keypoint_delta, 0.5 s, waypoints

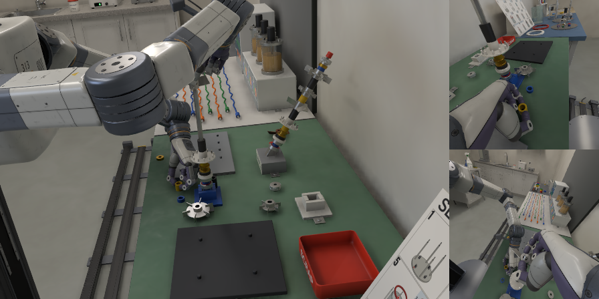R -101 299 990, -45 89 1, 1 -1 100, 9, tips 19 30 107, 18 62 108, 6 45 63, -10 43 56, -22 41 51. L -179 607 1042, -32 89 -32, -70 0 71, 6, tips 18 -31 106, 18 -61 108, 6 -43 69, -10 -40 61, -21 -39 56. Camera 612, -4 43 90, 100 9 0

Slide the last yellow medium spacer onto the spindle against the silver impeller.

R500511500500501509500501492t500505498i502493496m500500500r500500500l501499501 L500500500504500496495500505t500495498i501507497m500500496r500500496l500499497
